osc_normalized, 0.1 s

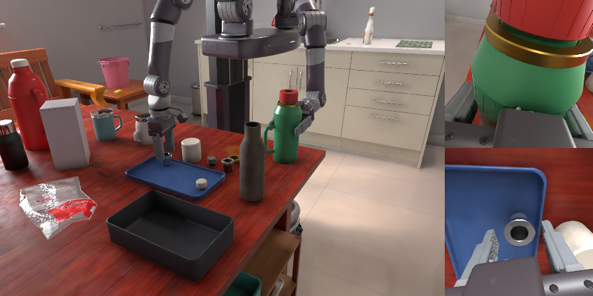R 82 -586 800, 1 1 -100, -39 92 1, 60. L 359 -299 862, 3 -98 -22, -100 -4 0, 86. Base. Camera 894 -1172 1252, -62 66 -41, 74 67 -3

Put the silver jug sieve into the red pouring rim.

[-0.003, 0.002, -0.009, 0.000, 0.000, 0.000, -0.28, 0.000, 0.000, 0.000, 0.000, 0.000, 0.000, -0.55, 0.000, 0.000, 0.000]
